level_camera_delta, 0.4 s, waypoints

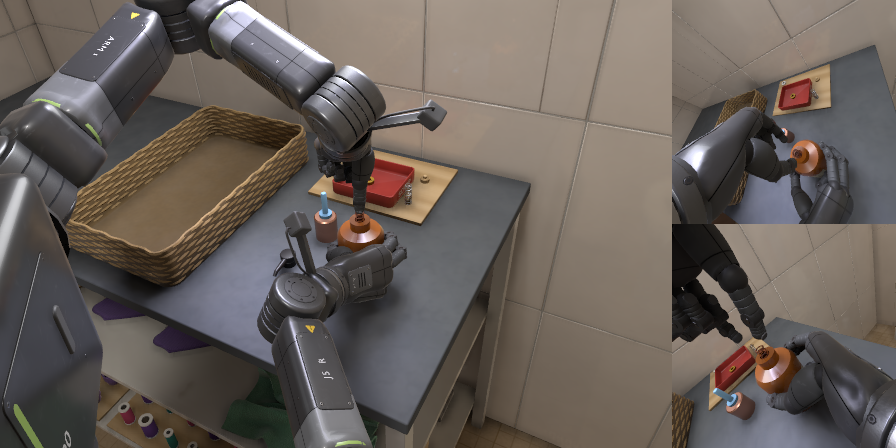R -1 578 664, -8 42 91, 100 0 8, 64, tips 16 8 124, 24 87 125, 6 88 126, -10 43 56, -22 42 51. L -1 484 666, 0 100 1, 3 1 -100, 16, tips 15 -25 125, 15 -69 126, 6 -43 74, -10 -40 66, -21 -40 59. Base. Camera 1472, -4 63 78, 100 7 0

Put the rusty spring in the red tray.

R500501500500500500485t502548486i498476497m499474495r500500500l501499500 L500511500500500500499t500500500i500501500m500500500r500500500l500501501 B500500500
